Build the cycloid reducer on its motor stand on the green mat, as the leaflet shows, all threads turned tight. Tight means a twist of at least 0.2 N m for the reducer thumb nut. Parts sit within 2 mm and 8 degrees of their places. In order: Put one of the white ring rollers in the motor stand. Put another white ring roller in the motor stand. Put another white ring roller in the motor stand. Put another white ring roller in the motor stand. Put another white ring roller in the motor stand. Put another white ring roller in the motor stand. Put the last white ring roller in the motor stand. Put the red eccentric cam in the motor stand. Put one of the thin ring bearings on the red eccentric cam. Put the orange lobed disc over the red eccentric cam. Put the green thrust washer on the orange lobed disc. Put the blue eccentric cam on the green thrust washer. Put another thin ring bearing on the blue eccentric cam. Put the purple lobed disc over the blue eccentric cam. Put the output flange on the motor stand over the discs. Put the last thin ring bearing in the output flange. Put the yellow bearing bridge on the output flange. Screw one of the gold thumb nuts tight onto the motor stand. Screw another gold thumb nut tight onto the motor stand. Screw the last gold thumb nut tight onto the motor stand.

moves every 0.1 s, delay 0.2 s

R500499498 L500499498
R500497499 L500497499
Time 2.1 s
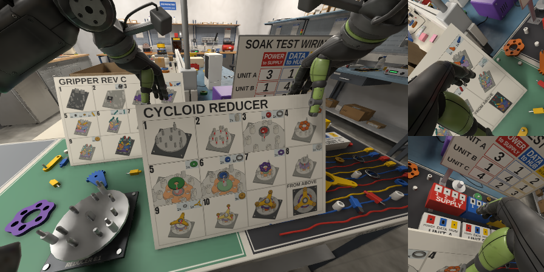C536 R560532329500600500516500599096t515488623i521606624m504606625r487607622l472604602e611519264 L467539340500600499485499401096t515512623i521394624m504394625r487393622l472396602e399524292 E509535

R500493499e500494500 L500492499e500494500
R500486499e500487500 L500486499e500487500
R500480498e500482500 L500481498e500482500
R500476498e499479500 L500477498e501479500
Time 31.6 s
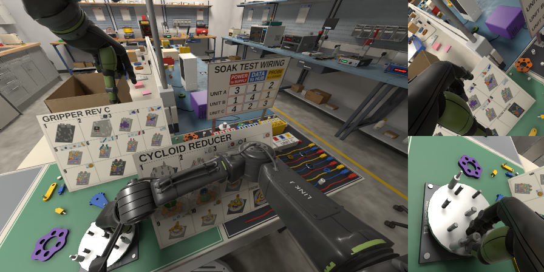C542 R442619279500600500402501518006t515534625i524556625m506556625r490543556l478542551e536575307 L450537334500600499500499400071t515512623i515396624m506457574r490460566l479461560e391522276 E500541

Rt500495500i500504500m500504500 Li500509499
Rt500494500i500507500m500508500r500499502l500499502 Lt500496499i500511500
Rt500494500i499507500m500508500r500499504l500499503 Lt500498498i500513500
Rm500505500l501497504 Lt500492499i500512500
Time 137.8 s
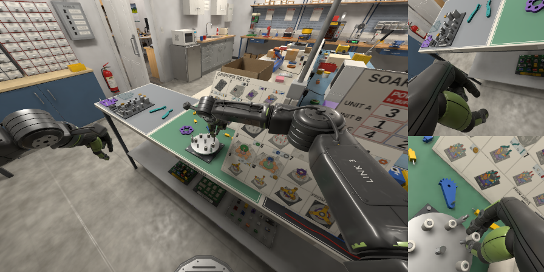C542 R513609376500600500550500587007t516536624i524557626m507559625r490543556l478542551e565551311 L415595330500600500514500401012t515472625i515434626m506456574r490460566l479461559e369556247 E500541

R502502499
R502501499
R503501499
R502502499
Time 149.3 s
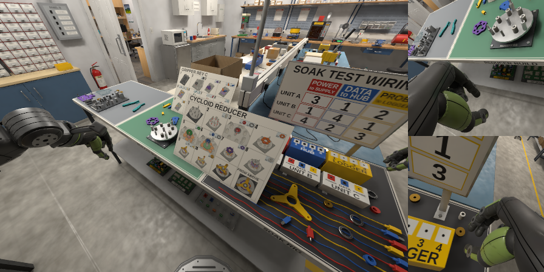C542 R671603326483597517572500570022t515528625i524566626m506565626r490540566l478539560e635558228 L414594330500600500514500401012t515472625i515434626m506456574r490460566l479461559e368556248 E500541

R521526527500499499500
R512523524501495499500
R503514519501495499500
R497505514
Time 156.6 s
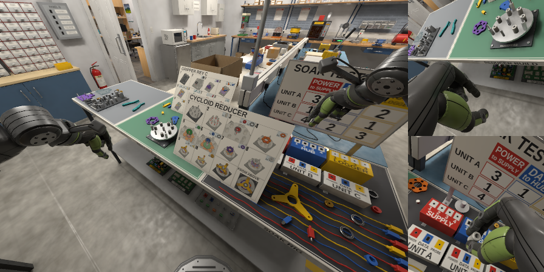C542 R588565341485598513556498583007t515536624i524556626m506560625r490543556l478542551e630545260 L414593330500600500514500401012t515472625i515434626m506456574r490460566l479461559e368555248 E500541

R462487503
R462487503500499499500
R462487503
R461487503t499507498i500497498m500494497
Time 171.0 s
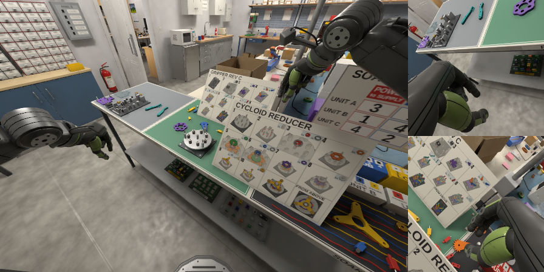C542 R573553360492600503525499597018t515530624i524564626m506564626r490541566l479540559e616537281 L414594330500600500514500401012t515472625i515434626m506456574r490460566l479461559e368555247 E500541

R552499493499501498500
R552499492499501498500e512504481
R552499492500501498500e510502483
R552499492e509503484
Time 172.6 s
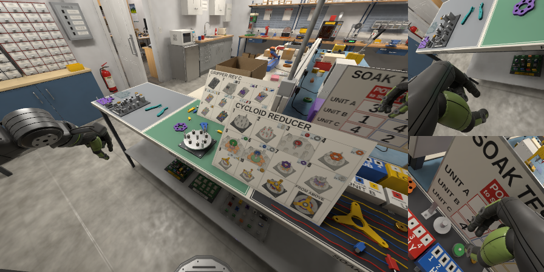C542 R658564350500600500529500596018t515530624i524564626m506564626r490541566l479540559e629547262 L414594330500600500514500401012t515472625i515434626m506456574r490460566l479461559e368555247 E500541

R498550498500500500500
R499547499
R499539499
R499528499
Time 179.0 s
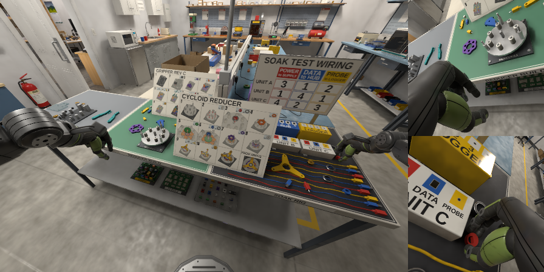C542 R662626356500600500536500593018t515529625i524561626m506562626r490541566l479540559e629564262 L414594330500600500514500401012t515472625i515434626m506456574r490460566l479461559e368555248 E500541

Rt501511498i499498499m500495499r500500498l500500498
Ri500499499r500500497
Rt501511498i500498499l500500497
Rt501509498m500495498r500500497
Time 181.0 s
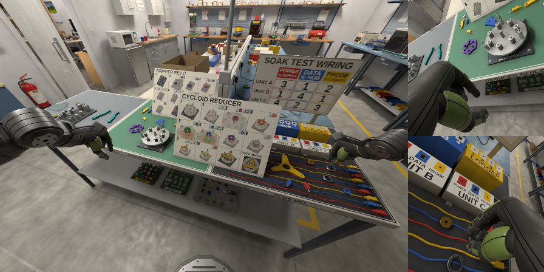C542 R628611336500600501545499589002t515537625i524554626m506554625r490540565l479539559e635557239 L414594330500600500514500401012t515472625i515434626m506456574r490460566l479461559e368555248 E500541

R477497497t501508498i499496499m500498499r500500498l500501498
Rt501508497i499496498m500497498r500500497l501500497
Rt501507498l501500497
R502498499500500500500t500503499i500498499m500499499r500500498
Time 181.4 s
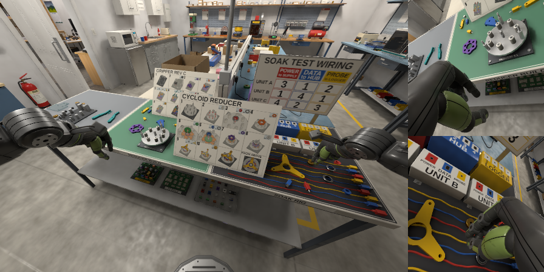C542 R613609335500600501550499587000t515542624i523551626m506552625r490541565l479539559e635558243 L415594330500600500514500401012t515472625i515434626m506456574r490460566l479461559e368555248 E500541

R508495501500502500500t500496501i500504501m500505501r499500500l500501500
R518494503500504500500t500486501i501513501m500514501r500500502l500500501
R530498506500506500500t500480500i500518500m500515500l500500502
R539504507500508500500t500483500i500516500m500516500r500500502
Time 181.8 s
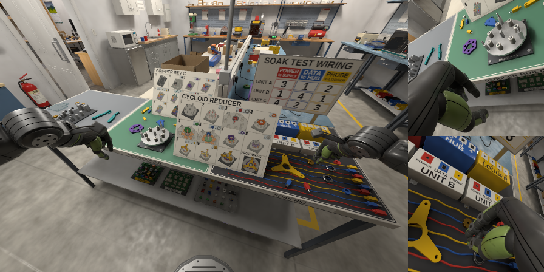C542 R615608335500600500551500586000t515541624i524553626m506554625r490540563l479539557e635558243 L414594330500600500514500401012t515472625i515434626m506456574r490460566l479461559e368555248 E500541

R543507508500509500500i499511500l500500502
R545508508500509499500r500500501l500500501
R545508508500509499500
R543508508500509500500
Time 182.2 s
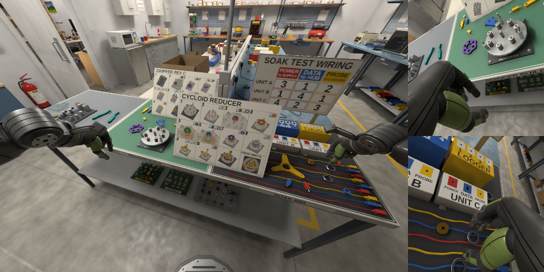C542 R633610339499600500561500579033t515523624i524571626m506571625r490540566l479539559e634558244 L414594330500600500514500401012t515472625i515434626m506456574r490460566l479461559e368555248 E500541

R539507507501509500500
R533507506501507499500
R522508504500505499500
R513508502500503499500
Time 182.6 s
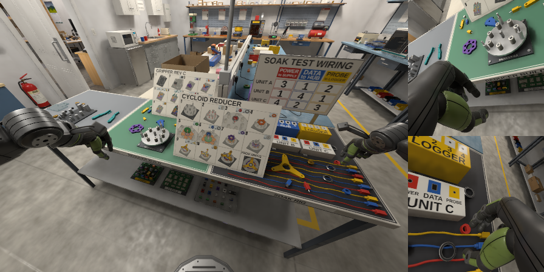C542 R651615343499600500571501570035t515522624i523572626m506572625r490540566l479539560e634560247 L414594330500600500514500401012t515472625i515434626m506456574r490460566l479461559e368555248 E500541

R505504500
hold
hold
hold
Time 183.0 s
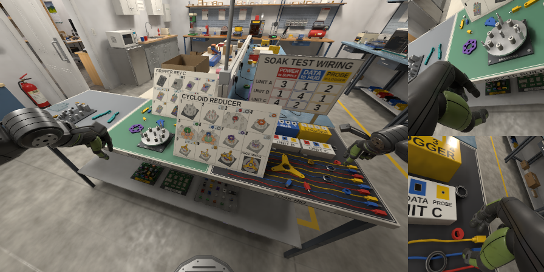C542 R656618344500600500574500568035t515522624i523572626m506572625r490540566l479539560e633561250 L414594330500600500514500401012t515472625i515434626m506456574r490460566l479461560e368555248 E500541

R500499500
R499503504500497500500
R498508508500494500500
R498513509500492500500
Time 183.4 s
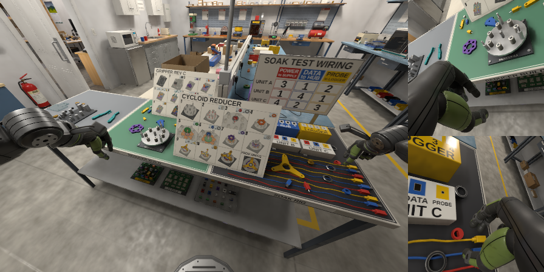C542 R656618344500600500573500568035t515522624i523572626m506572625r490540566l479539560e633561250 L414594330500600500514500401012t515472625i515434626m506456574r490460566l479461559e368555248 E500541

R498515509500493500500
R499514505501496500500
R499512501501498500500
R499506499
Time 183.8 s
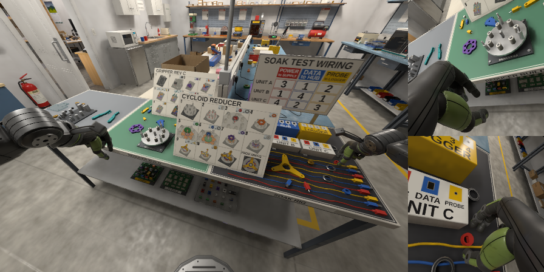C542 R655624348500600500566500575035t515522624i523572626m506572625r490540566l479539560e632563254 L414594330500600500514500401012t515472625i515434626m506456574r490460566l479461559e368555248 E500541

hold
hold
R500500499
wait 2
R500500499t500505500i500494500m500495500
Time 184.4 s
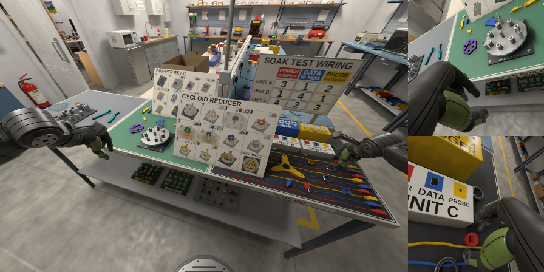C542 R655627349500600500565500576035t515522624i523572626m506572625r490540566l479539560e632564254 L414594330500600500514500401012t515472625i515434626m506456574r490460566l479461559e368555248 E500541

hold
Rt500505500i500493500m500495500
Rt500504500i500493499m500495500
Rt500504500i500493499m500495500
Rt500504500i500493499m500495500
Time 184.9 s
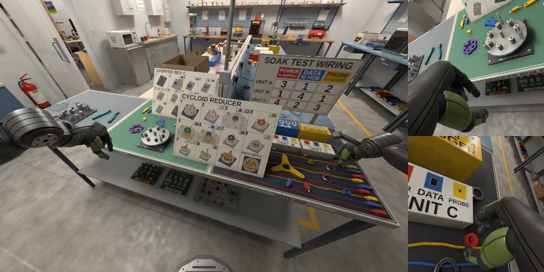C542 R656627349500600501565500576026t515526624i524567626m506568625r490540566l479539560e632564254 L414594330500600500514500401012t515472625i515434626m506456574r490460566l479461560e368555248 E500541

Rt500504500i500495500m500495500
Rt500499500i500501500m500497500
Rt500504499i499499499m500498499r500500499
R500500499t501508498i499497499m500497498r500500497l500500497
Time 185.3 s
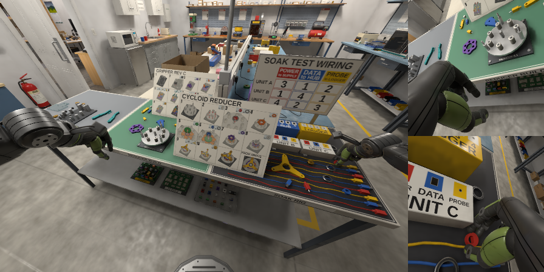C542 R656627349500600500565500576018t515529625i524561626m506563626r490540566l479539560e632564255 L414594330500600500514500401012t515472625i515434626m506456574r490460566l479461559e368555248 E500541

R500499499m500498498
R500495499m500497499r500500497l501500497
R500489499r500500497l501501498
R500480498t500507498i500496499l501501498
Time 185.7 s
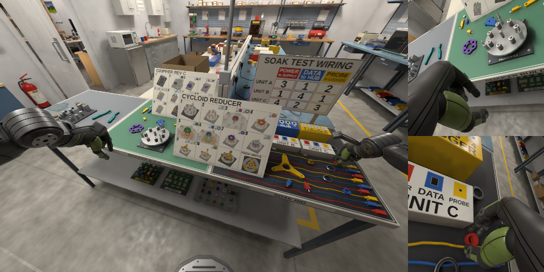C542 R656627349500600500565500576017t515529624i523561625m506562625r490540564l479539557e632564255 L414594330500600500514500401012t515472625i515434626m506456574r490460566l479461559e368555248 E500541

R500474496r500500497l500500498
R500474496r500500497l500500498
R500478496
R500486498
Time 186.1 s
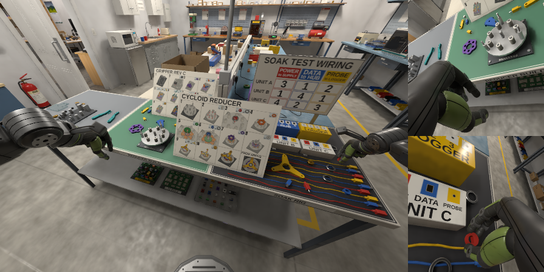C542 R656620348500600500565500576016t515530624i524561626m506562626r490540561l479540555e632562253 L414594330500600500514500401012t515472625i515434626m506456574r490460566l479461559e368555247 E500541

Ri499497499r499501499l500501499
hold
hold
Rm500496498r500501499
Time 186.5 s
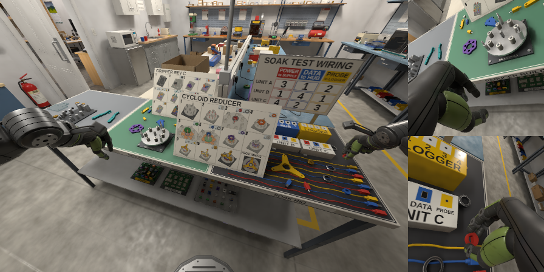C542 R656614347500600500565500576016t515530624i524560625m506563626r490540559l479540553e633561252 L414594330500600500514500401012t515472625i515434626m506456574r490460566l479461559e368555248 E500541

hold
hold
hold
R493490497
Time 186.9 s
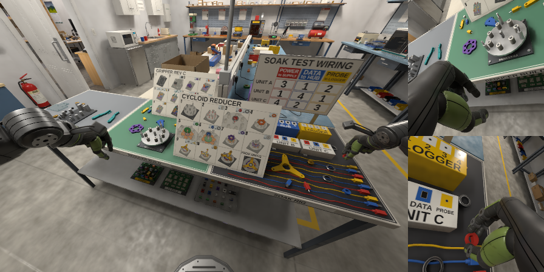C542 R656614347500600500565500576016t515530624i524560625m506562625r490542558l478541553e633561252 L414594330500600500514500401012t515472625i515434626m506456574r490460566l479461559e368555248 E500541

R485481494
R471478491500501500500
R458482488
R451485487500501500500
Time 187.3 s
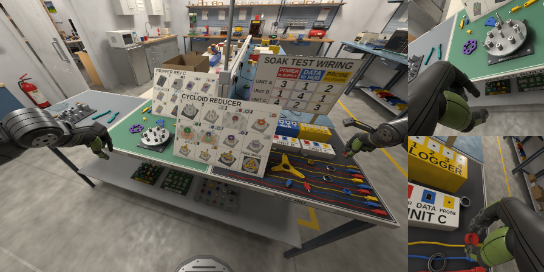C542 R652609345500600500565500576016t515530624i524560625m506563625r490542558l478541553e633560250 L414594330500600500514500401012t515472625i515434626m506456574r490460566l479461559e368555248 E500541

R450487487500502500500
R450488487
R450488486499501500500e500496505
R450488486499501501500e499497509
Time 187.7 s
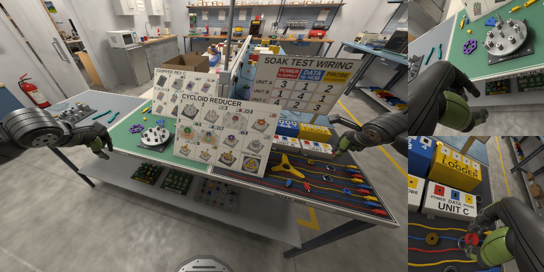C542 R631603340500600501567499574015t516531624i524559625m506563625r490542558l478541553e634559247 L414594330500600500514500401012t515472625i515434626m506456574r490460566l479461559e368555248 E500541

R450488487500501501500e498499513
R449491488499501500500e496501520
R449491489499502500500e493500527
R448494492e491499532
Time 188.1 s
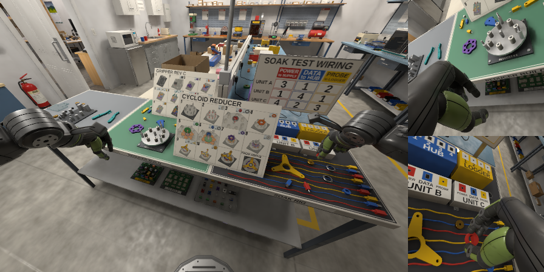C542 R609599335500600501568499573015t516531624i524559625m506563625r490542558l478541553e633558250 L414594330500600500514500401012t515472625i515434626m506456574r490460566l479461559e368555248 E500541

R448497494500501501500e487503535
R447499495e482503541
R448500495499501501500e480502542
R448500495e476498543
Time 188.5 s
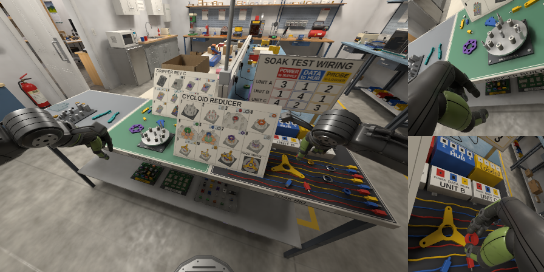C542 R587597331500600501570499572015t516531624i524559625m506563625r490542558l478541553e630559263 L414594330500600500514500401012t515472625i515434626m506456574r490460566l479461559e368555248 E500541

R448500496500501500500e471488544
R447499497500501500500e466479543 Le500496499
R448500498e461473540
R449502501499501500500e456472537
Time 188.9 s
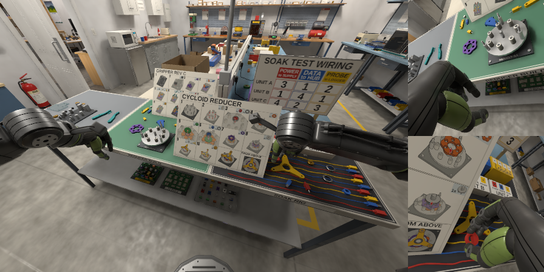C542 R564598330500600501571499571015t516531624i524559625m506563625r490542558l478541553e619557281 L414595330500600500514500401012t515472625i515434626m506456574r490460566l479461559e368556248 E500541

R449501505500502501500e452470533
R450501509500502501500e448469528
R450503510499502501500e445471523
R451502511500502501500e443471517
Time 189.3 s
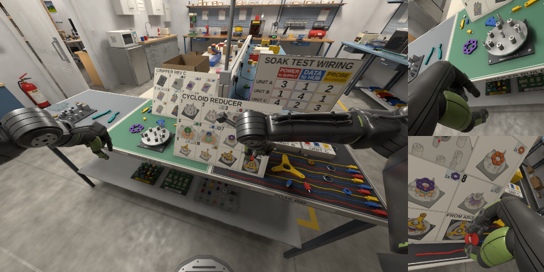C542 R541598331500600500573500569015t516531624i524559625m506563625r490542558l478541553e600544298 L415594330500600500514500401012t515472625i515434626m506456574r490460566l479461559e369555247 E500541

R452502511500502500500t499505499i500499500m500495498e445479513
R454502511500502500500e450493511
R456502510
R463501508501501501500
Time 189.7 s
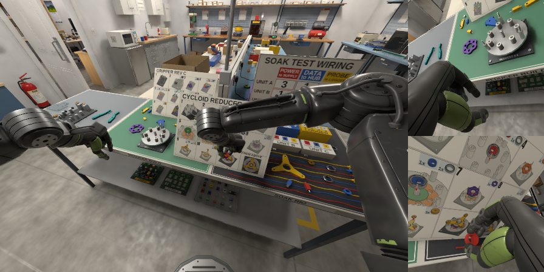C542 R519599336501600500575500566015t515530624i524559625m507563625r490542558l478541553e576533306 L415594330500600500514500401012t515472625i515434626m506456574r490460566l479461559e369555247 E500541

R473501505
R487500502
R497499500
hold
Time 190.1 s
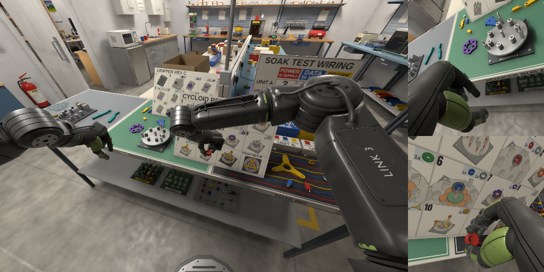C542 R505600340500600500576500565016t515530624i524559625m507563625r490542558l478541553e559534309 L415594330500600500514500401012t515472625i515434626m506456574r490460566l479461559e369555247 E500541

hold
hold
hold
R502499499
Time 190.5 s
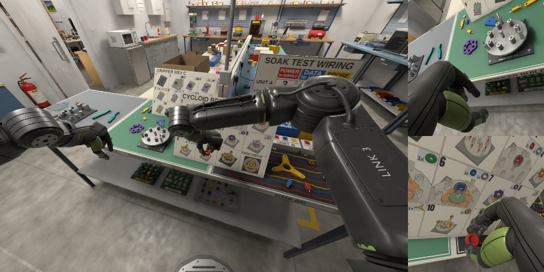C542 R504600340500600500576500565016t515530624i524560625m507562625r490542558l478541553e558535309 L415594330500600500514500401012t515472625i515434626m506456574r490460566l479461559e369555247 E500541

R503500500
R503500500500501500500
R502499499
hold
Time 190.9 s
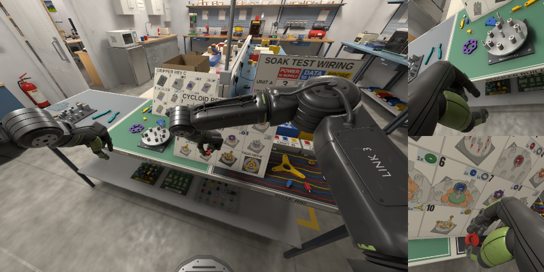C542 R505601340500600500576500565016t515530624i524560626m507562625r490542558l478541553e558535309 L415594330500600500514500401012t515472625i515434626m506456574r490460566l479461559e369555247 E500541

Rt501507499
B501502500
B503508500
B506517500
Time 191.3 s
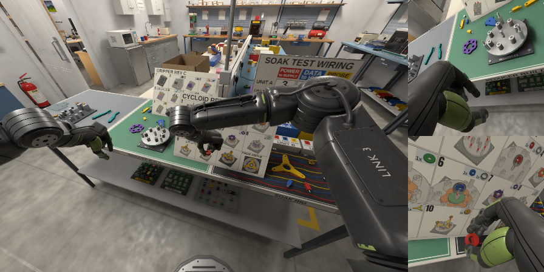C542 R505600340500600500576500564016t515530624i524560626m507562625r490542558l478541553e558535309 L415594330500600500514500401012t515472625i515434626m506456574r490460566l479461559e369555247 E500541

B509526500
B511534500
B514542500
B516547500
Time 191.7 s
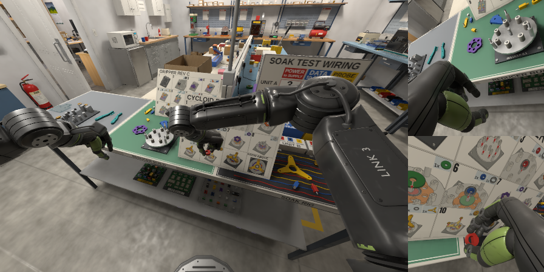C542 R504600341500600500576500565016t515530625i524560626m507562625r490542558l478541553e558535309 L414594330500600500514500401012t515472625i515434626m506456574r490460566l479461559e369555247 E500541

B517551500
B518554500
B519556500
B519556500
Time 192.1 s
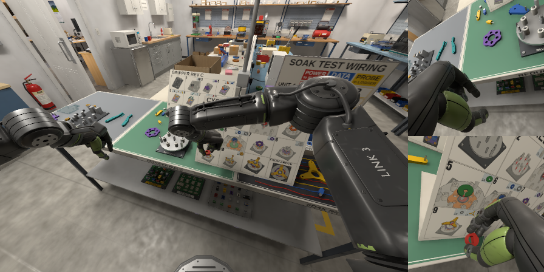C542 R504601340500600500576500565016t515530625i524560626m507562625r490542558l478541553e561535308 L415594330500600500514500401012t515472625i515434626m506456574r490460566l479461559e372555246 E500541

B519554500
B518552500
R502499499 B516547499
Rt501507498i499497499m499497499 B514541499
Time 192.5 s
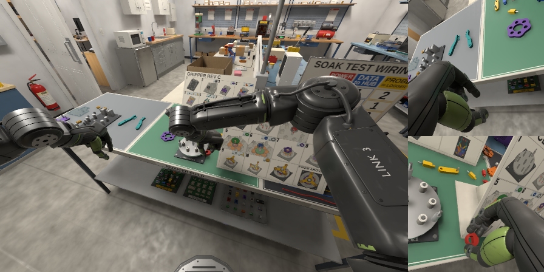C542 R505600340500600500576500565016t515530625i524560626m507562625r490542558l478541553e562535308 L415594330500600500514500401012t515472625i515434626m506456574r490460566l479461559e372555246 E500541

B512534500
B509526501
B505517500
B502508500
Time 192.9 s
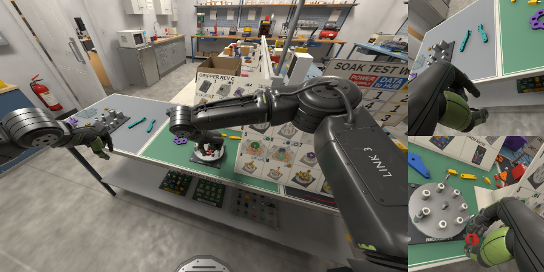C542 R505601340500600500576500564016t516530624i524560626m506562625r490542558l478541553e561535308 L416594330501600500514500401012t515472625i515434626m506456574r490460566l479461559e372555247 E500541

hold
hold
hold
hold
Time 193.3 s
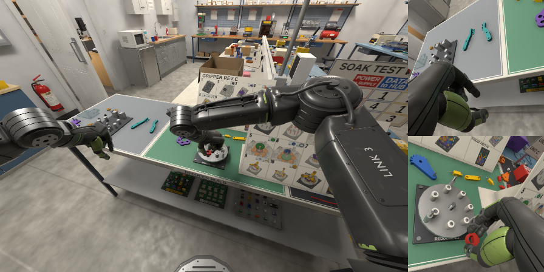C542 R505600340500600500576500564016t516530624i524560626m506562625r490542558l478541553e559535309 L416594330500600500514500401012t515472625i515434626m506456574r490460566l479461559e369555248 E500541

hold
hold
hold
hold
